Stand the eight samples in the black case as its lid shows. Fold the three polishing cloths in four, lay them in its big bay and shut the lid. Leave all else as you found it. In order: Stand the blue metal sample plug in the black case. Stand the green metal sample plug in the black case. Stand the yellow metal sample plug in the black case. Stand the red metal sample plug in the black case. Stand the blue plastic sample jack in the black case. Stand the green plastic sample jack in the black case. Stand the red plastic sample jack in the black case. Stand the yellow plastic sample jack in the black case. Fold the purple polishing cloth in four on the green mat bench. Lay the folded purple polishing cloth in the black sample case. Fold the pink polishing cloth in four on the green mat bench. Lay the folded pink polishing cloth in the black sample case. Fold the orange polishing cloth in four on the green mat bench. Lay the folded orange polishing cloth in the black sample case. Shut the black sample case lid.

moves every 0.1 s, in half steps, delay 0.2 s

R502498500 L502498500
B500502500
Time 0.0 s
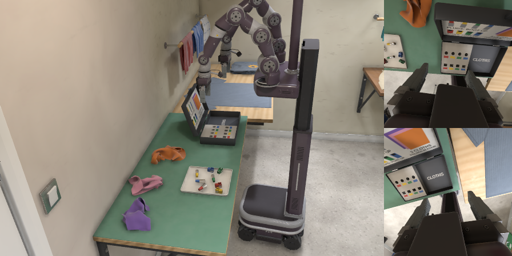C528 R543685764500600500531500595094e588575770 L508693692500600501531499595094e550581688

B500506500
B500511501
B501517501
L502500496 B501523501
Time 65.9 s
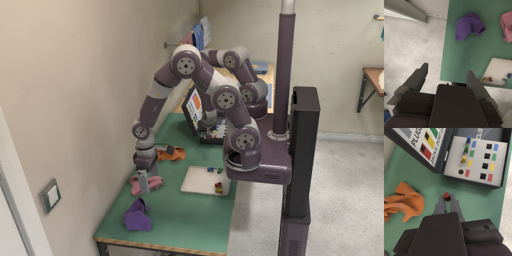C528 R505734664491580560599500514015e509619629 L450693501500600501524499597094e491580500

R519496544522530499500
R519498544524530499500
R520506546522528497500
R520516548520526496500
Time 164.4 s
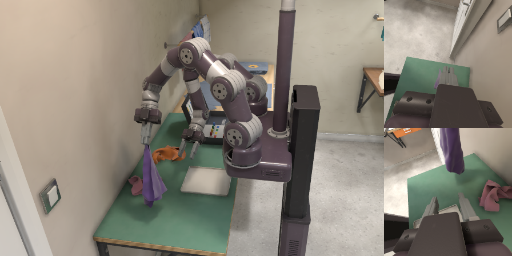C528 R479718579464558426410500544051e494616626 L446666526486576437402500521002e498582529

hold
hold
hold
hold
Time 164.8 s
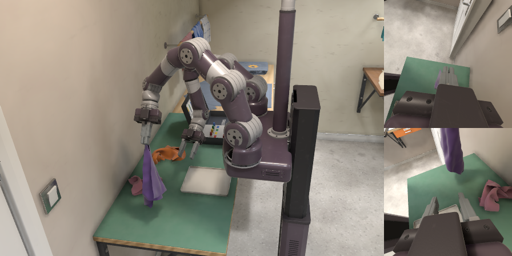C528 R479718579464558426410500544051e494616626 L446666526486576437402500521002e498582529

hold
hold
hold
hold
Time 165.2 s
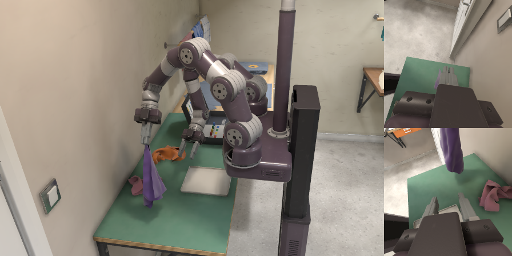C528 R479718579464558426410500544051e494616626 L446666526486576437402500521002e498582529

hold
hold
hold
hold
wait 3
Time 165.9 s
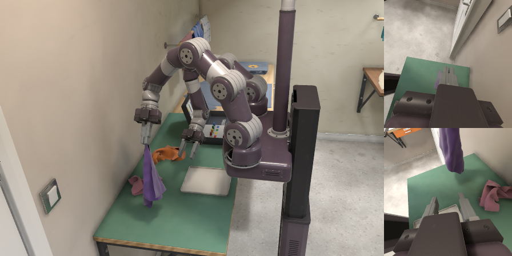C528 R479718579464558426410500544051e494616626 L446666526486576437402500521002e498582529

hold
hold
L502498498500508500500
L502498498500516500500
L502498498502526500500
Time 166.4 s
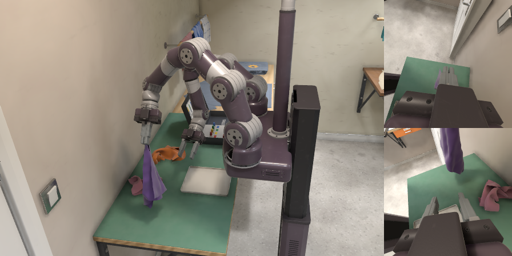C528 R479718579464558426410500544051e494616626 L446666526486576437402500522002e498581528

L502500498502532500500
L504500498500532500500
L504498500500532500500
L502498500500534500500
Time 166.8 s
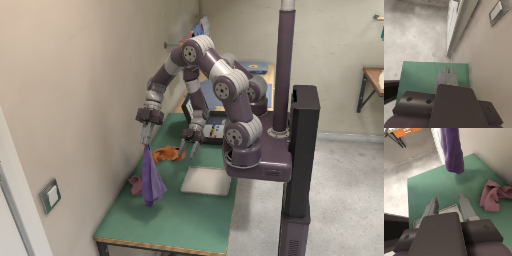C528 R479718579464558426410500544051e494616626 L446666526474577441408500540002e503578526

L502498500500534500500
L502498500500534500500
L504498498500534498500
L504498498500534498500
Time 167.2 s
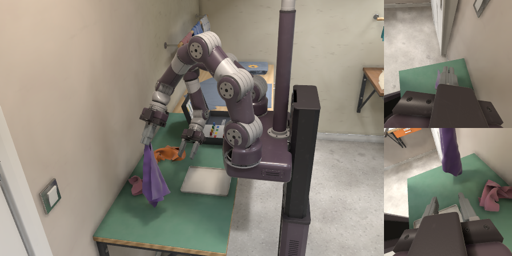C528 R479718579464558426410500544051e494616626 L445666526461576449421500561002e508575522

L502498498500532500500
L502498500502532500500
L502498500502534500500
L502498498500534500500
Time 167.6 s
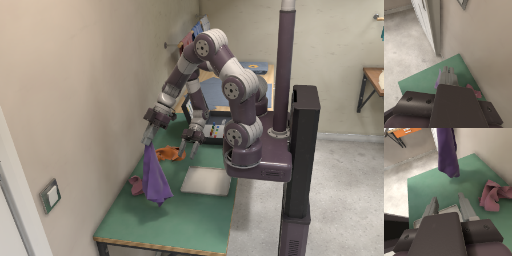C528 R479718579464558426410500544051e494616626 L446666526449577461440500580002e513573518

L502498500500534500500
L504498500500534500500
L504498498500532500500
L504500498500532500500
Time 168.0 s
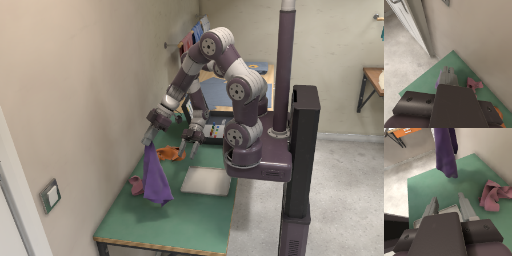C528 R479718579464558426410500544051e494616626 L445666526441576474459500591002e517571513

L502498500500534500500
L502498500500534500500
L504498498500534500500
L504500498502532498500
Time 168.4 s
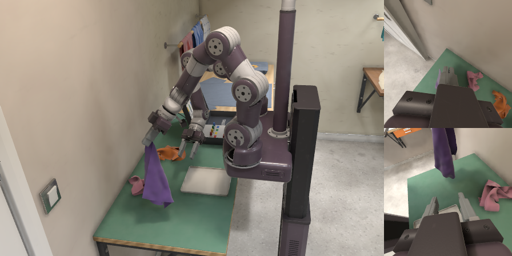C528 R479718579464558426410500544051e494616626 L445666526436576490485500599002e521570508

L504498500502532498500
L502498500500534500500
L502498500500534500500
L504500498500530500500e507500489
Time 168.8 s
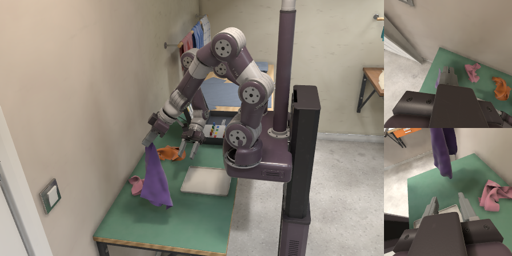C528 R479718579464558426410500544051e494616626 L445666526436577504506500600002e525571504

L504500498500526500500
L504500496498524500500
Re493502505 L502496496500526500500e460466503
L504498496502532500500
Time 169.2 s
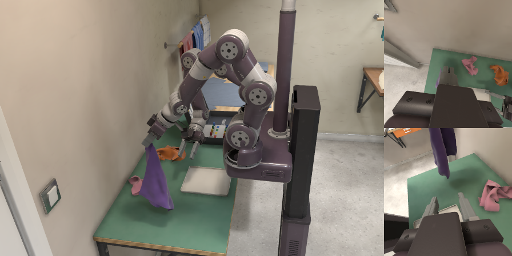C528 R479718579464558426410500544051e494616626 L445666526438577517526500596002e527572502

L505506509508540497500
L512520513507546493500e455492493
L511508507504542496500
L508500499502536500500
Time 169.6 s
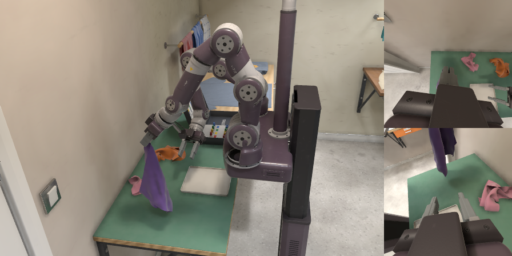C528 R479718579464558426410500544051e493617626 L445665526442576528545501589002e518566502

L508498497500534500500
L504500500500534500500
L502500500500534500500
L500500500500534500500
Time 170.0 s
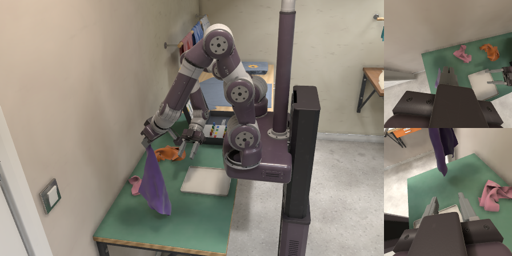C528 R479718579464558426410500544051e493616626 L446666526452577543567500575002e514567499

L502498498500534500500
L504498498500532500500
L506498497500526500500
L504500500500520500500
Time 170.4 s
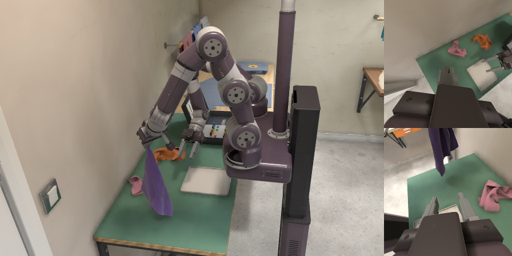C528 R479718579464558426410500544051e493616626 L445666526465577554584500554002e509568497

hold
hold
hold
L504498500
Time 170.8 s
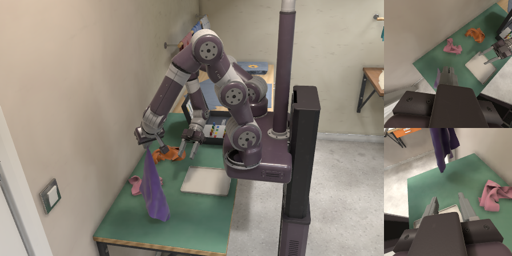C528 R479718579464558426410500544051e493616626 L446666526470577557589500546002e507569496

hold
hold
L502498500500502500500
L502498502
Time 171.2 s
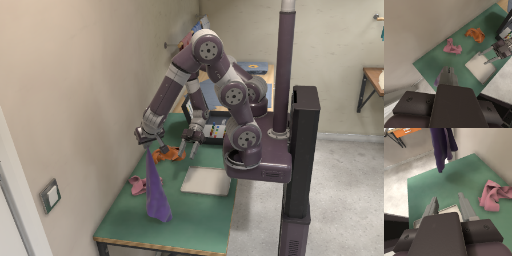C528 R479718579464558426410500544051e493616626 L446666526470577557589500546002e507569496

hold
hold
hold
hold
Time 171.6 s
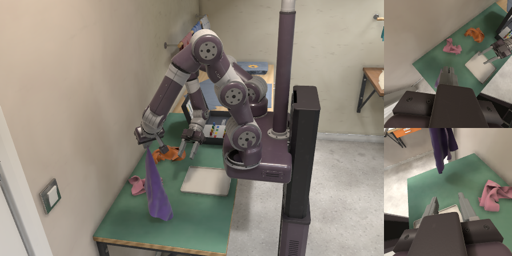C528 R479718579464558426410500544051e493616626 L446666526471577557589500545002e507569497

hold
hold
hold
hold
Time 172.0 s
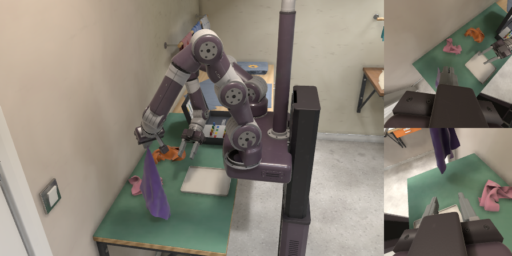C528 R479718579464558426410500544051e493616626 L446666526471577557589500545002e507569497

hold
hold
hold
hold
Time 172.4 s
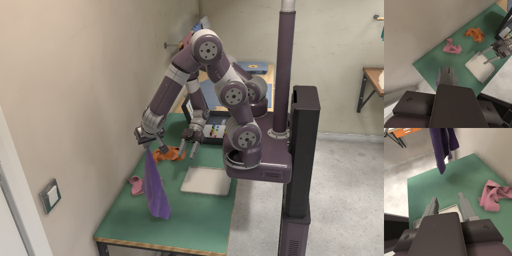C528 R479718579464558426410500544051e493616626 L446666526471577557589500545002e507569497

hold
hold
hold
hold
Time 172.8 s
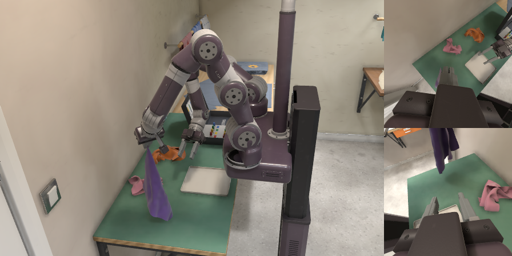C528 R479718579464558426410500544051e493616626 L446666526471577557589500545002e507569497

hold
hold
hold
hold
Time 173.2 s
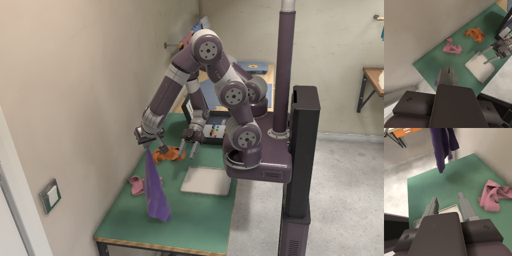C528 R479718579464558426410500544051e493616626 L446666526471577557589500545002e507569497

hold
hold
hold
hold
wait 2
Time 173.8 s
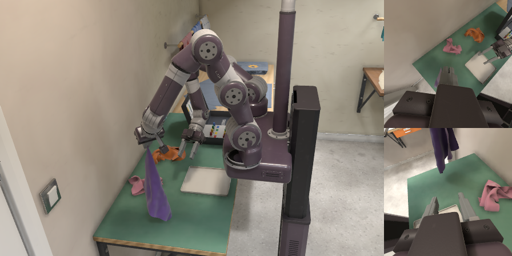C528 R479718579464558426410500544051e493616626 L446666526471577557589500545002e507569497

hold
hold
hold
hold
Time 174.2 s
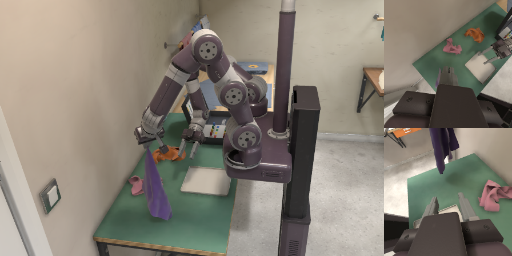C528 R479718579464558426410500544051e493616626 L446666526471577557589500545002e507569497

hold
hold
hold
hold
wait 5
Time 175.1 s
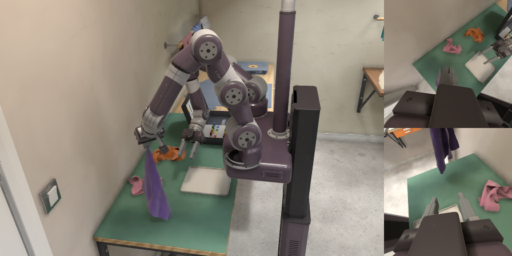C528 R479718579464558426410500544051e493616626 L446666526471577557589500545002e507569497

hold
hold
hold
hold
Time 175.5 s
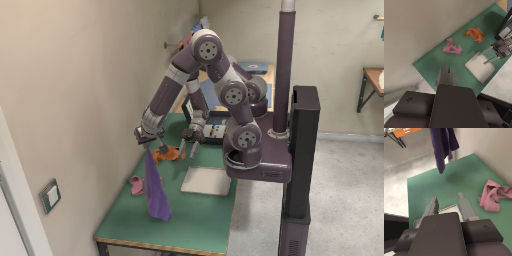C528 R479718579464558426410500544051e493616626 L446666526471577557589500545002e507569497

hold
R491502477496506502497
R478506450491514505496
R467508423487522510500
R459510410485528512497
R459512406485530512500
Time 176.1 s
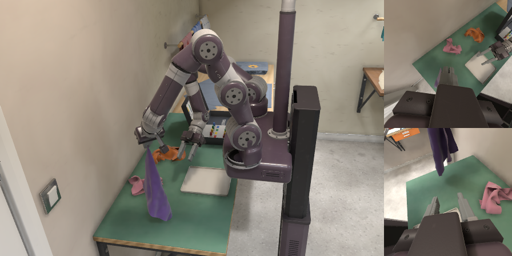C528 R474719570456552427414500551047e488622618 L446666526471577557589500545002e507569497

R459512406484530514500
R459512408486530514500
R459512410486528516497 L504498500
R467508425489524513500
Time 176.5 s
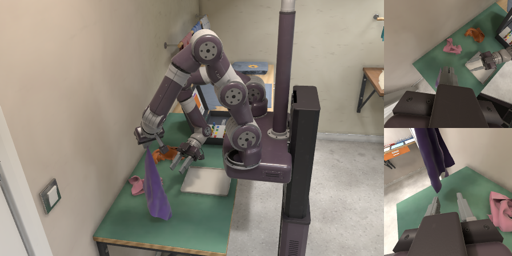C528 R466722552440541431425500566044e482634590 L446666526471577557589500545002e507569497

R480506446493518511500
R491502473495510507500
hold
hold
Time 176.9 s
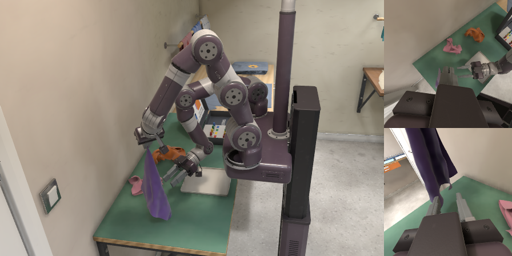C528 R460724538428531438435500576041e484640569 L446666525471577557589500545002e507569496

hold
hold
hold
hold
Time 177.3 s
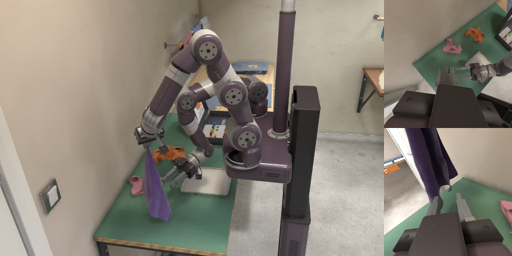C528 R460724538427531438435500576041e485641569 L446666526471577557589500545002e507569496

R502498500
hold
hold
hold
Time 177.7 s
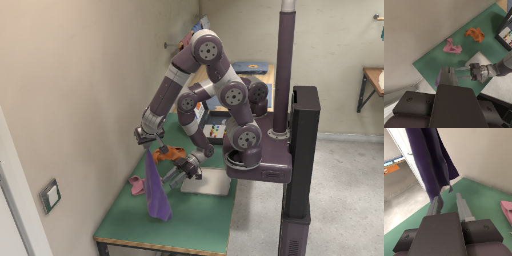C528 R460724538427531438435500576041e485641569 L446666526471577557589500545002e507569496

hold
hold
hold
hold
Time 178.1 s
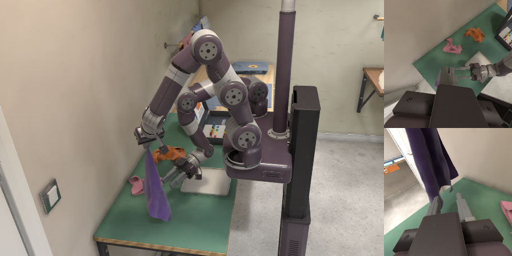C528 R460724538427531439435500576041e485641569 L446666526471577557589500545002e507569496

hold
hold
hold
hold
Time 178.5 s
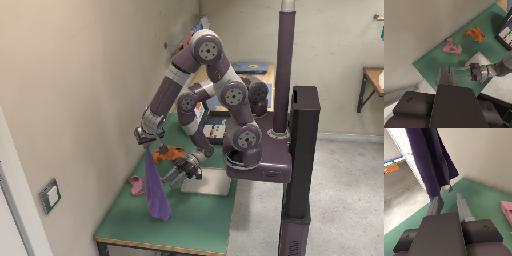C528 R460724538427531439435500576041e485641569 L446666526471577557589500545002e507569496

hold
hold
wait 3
R491502495
R480506486500500500497
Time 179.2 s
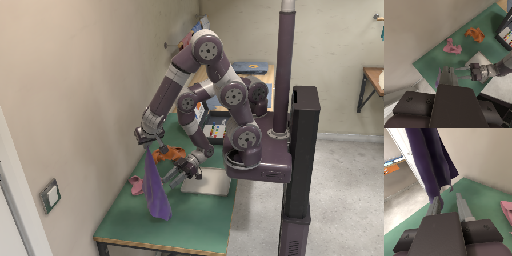C528 R460724538427531439435500576041e485641569 L446666526471577557589500545002e507569496

R471510477
R464512472
R462514470
R462514472
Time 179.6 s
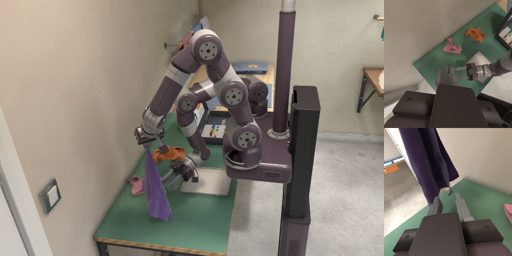C528 R453726533427530438435500576038e485641566 L446666526471577557589500545002e507569496

R469512477
R480506484
R491502493
hold
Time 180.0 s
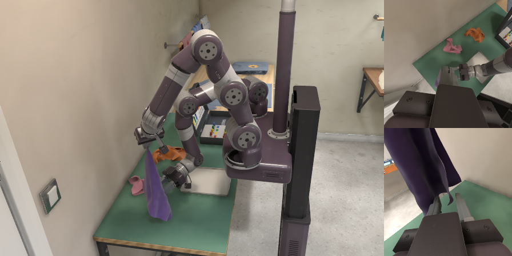C528 R446728528427530438435500576038e485643563 L446666526471577557589500545002e507569496

hold
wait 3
R502498504
hold
hold
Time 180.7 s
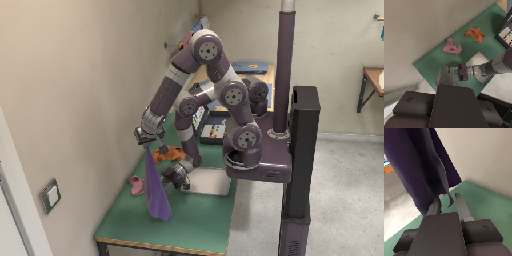C528 R446729528427531439436500576038e485643563 L446666526471577557589500545002e507569496

hold
R504498502500500500462
hold
hold
hold
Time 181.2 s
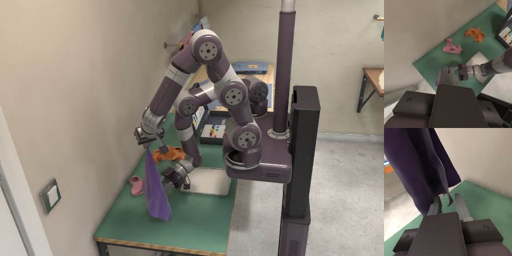C528 R446729528427531439436500576006e485643563 L446666526471577557589500545002e507569496

hold
hold
hold
hold
